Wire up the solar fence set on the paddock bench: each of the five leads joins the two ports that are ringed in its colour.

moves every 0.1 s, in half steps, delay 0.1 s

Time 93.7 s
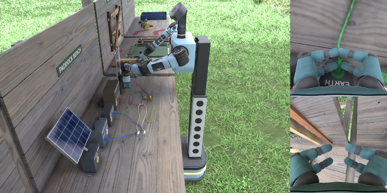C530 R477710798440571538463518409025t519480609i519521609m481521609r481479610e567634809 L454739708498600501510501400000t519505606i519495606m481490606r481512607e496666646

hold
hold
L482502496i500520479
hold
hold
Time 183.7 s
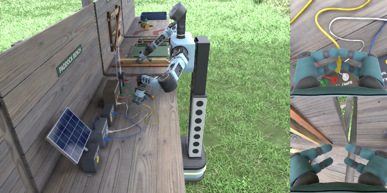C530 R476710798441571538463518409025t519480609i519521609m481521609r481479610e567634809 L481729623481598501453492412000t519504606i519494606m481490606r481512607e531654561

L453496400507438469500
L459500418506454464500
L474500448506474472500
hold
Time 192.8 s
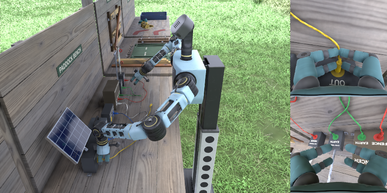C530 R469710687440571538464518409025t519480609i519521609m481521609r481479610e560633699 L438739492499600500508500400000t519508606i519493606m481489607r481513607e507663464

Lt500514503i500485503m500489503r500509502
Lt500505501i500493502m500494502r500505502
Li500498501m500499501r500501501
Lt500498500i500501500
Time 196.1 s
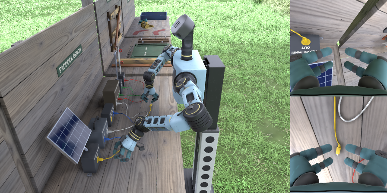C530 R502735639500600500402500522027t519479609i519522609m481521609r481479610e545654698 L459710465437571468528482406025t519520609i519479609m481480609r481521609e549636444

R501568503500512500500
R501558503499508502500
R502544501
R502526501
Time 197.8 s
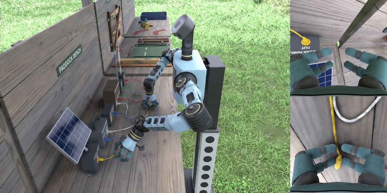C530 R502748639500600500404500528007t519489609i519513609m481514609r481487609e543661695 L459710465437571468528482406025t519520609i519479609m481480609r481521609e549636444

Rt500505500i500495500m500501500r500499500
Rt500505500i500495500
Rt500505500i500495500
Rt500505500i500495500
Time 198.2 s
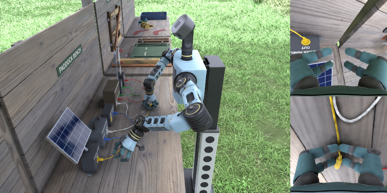C530 R502748639500600500404500528000t519494609i519508609m481515609r481486609e543661695 L459710465437571468528482406025t519520609i519479609m481480609r481521609e549636444

Rt500501500i500499500r500501500
Rt500507494i500489491m500488493r500511493
Rt500513487i500480481m500480483r500520483
Rt500517482i500476472m500476475r500524475
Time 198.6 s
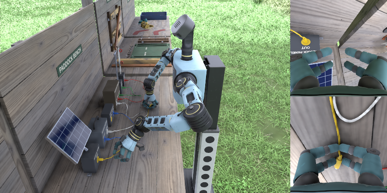C530 R502748639500600500404500528000t519495609i519507609m481513609r481488608e543661696 L459710465437571468528482406025t519520609i519479609m481480609r481521609e549636444

Rt500516483i500477474m500477476r500522477
Rm500478477
Ri500478475r500521478
hold
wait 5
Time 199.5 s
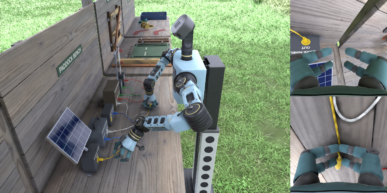C530 R502749639500600500404500528000t519496608i519506608m481512608r481490607e543661695 L459710465437571468528482406025t519520609i519479609m481480609r481521609e549636444

R502496501
R502476501
R501448498500498500500
R494418481500484500500
R482402460500464500500e475486499
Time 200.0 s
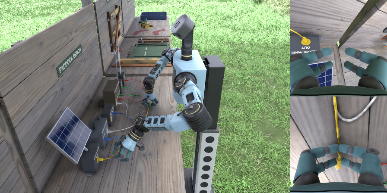C530 R502743639500600500404500528000t519496608i519506608m481512608r481490607e544659696 L459710465437571468528482406025t519520609i519479609m481480609r481521609e549636444

R467414431500440500500t500515484
R454440407500422500500
R448468396500412500500
R447486398500410500500
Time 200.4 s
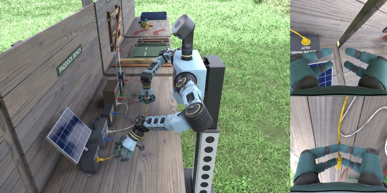C530 R496730627500600500400500492000t519496608i519506608m481512608r481490607e536661694 L459710465437571467528481406025t519520609i519479609m481480609r481521609e549636444

R451494406501410504500
R455494412500410511500
R457492419498414525500
R455490423495418537500
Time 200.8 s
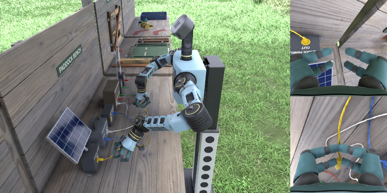C530 R487729611497600500419497442000t519496608i519506608m481512608r481490607e520670682 L459710465437571468528482406025t519520609i519479609m481480609r481521609e550636444

R448490424495420538500e462500470
R441496426499420534500
R425510435507420509500
R413524446516424485500
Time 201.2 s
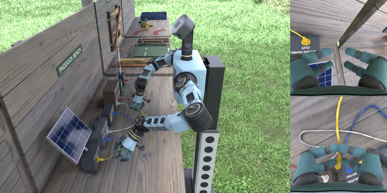C530 R477728597479597493457484411000t519496608i519506608m481512608r481490607e513671676 L459710465437571467528482406025t519520609i519479609m481480609r481521609e550636444

R406532467520438469500
R408534484518454468500
R422528498510474478500
R442522503504488489500
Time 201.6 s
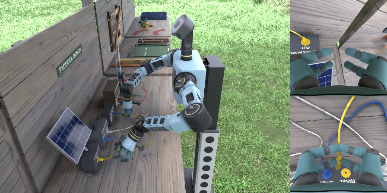C530 R461733591497600499490499400000t519496608i519506608m481512608r481490607e501670661 L459710465437571468528482406025t519520609i519479609m481480609r481521609e549636444

R468512506
R487506506
hold
hold
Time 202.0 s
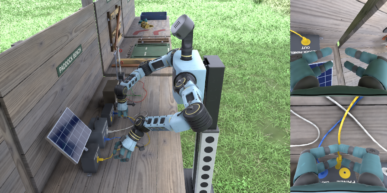C530 R456736592500600500493500400000t519496608i519506608m481512608r481490607e498670655 L459710465437571468528482406025t519520609i519479609m481480609r481521609e550636444

R501500503
R500500500499498502500
R489508494499490502500
R479516486499480502500
R472518484499472502500
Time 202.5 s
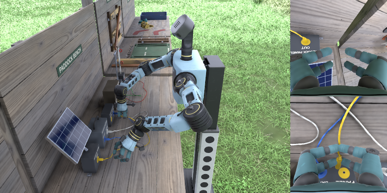C530 R454737591500600500496500400000t519496608i519506608m481512608r481490607e498670655 L459710465437571468528482406025t519520609i519479609m481480609r481521609e550636444

R469516485499472502500
R474508491499480502500
R480504497
R487500502
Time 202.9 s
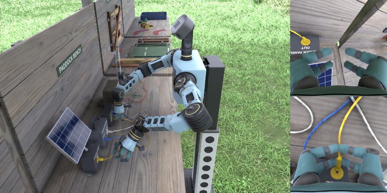C530 R449739589499600500511500401000t519496608i519506608m481512608r481490607e496670649 L459710465437571468528482406025t519520609i519479609m481480609r481521609e550636444

R488500504
R489498502
R489498502
R487498502
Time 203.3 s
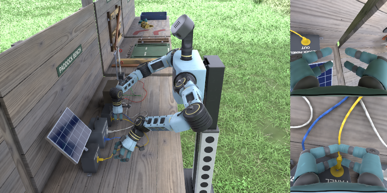C530 R447739589499600500512500401000t519496608i519506608m481512608r481490607e495670648 L459710465437571468528482406025t519520609i519479609m481480609r481521609e550636444

R486500504
R483500505
R480500503
R477500505
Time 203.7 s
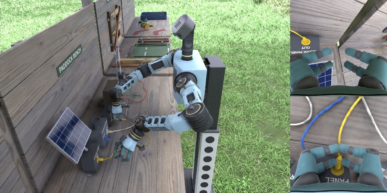C530 R445739589499600500512500401000t519496608i519506608m481512608r481490607e495670646 L459710465437570468528482406025t519520609i519479609m481480609r481521609e550636444

R475500504
hold
R483500505
hold
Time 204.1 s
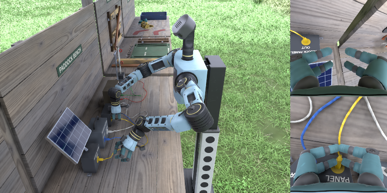C530 R444739589498600500512500401000t519496608i519506608m481512608r481490607e494670645 L460710465437570468528482406025t519520609i519479609m481480609r481521609e549636444

hold
R495500502
R506500502
R508500503501500498500
hold
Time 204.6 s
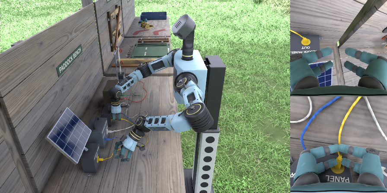C530 R444739589498600500511500401000t519496608i519506608m481512608r481490607e494670646 L459710465437570468528482406025t519520609i519479609m481480609r481521609e549636444

hold
hold
hold
Rt500515485r500521479
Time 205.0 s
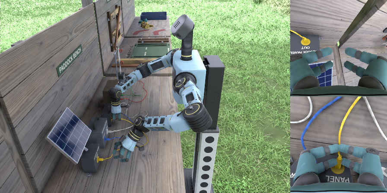C530 R444739589498600500511500401000t519496608i519506608m481512608r481490607e494670646 L459710465437571468528482406025t519520609i519479609m481480609r481521609e550636444

Rt500509490i500485484m500483485r500515486
R501500503t500495498i500500496m500496496r500502497
Rt500485501i500513501m500507501r500491502
Rt500484502i500516501m500509501r500490502
Rt500487502i500515502m500509501r500490502
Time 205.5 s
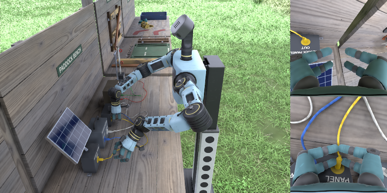C530 R444739589499600500512500401001t519490607i519508607m481514608r481487607e494670646 L459710465437571468528482406025t519520609i519479609m481480609r481521609e550636444

Rt500495501i500507501m500505501r500494501
Rt500499500i500502500m500501500r500498500
R502498501t500501500
Rm500499500r500501500
hold
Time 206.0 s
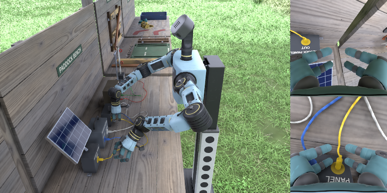C530 R444739589499600500512500401026t519479609i519521609m481521609r481479609e495670646 L459710465437571468528482406025t519520609i519479609m481480609r481521609e550636444

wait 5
R503498503
hold
hold
hold
R518476502
R538452501499500502500e501482532
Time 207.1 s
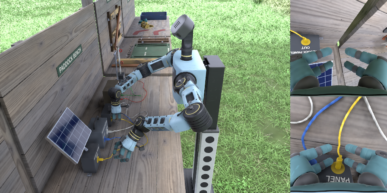C530 R445739589499600500512500401026t519479609i519521609m481521609r481479609e495670646 L459710465437571468528482406025t519520609i519479609m481480609r481521609e550636444

R562432499493500513500
R580426497487500525500
R593428495476500543500
R600432493468500554500
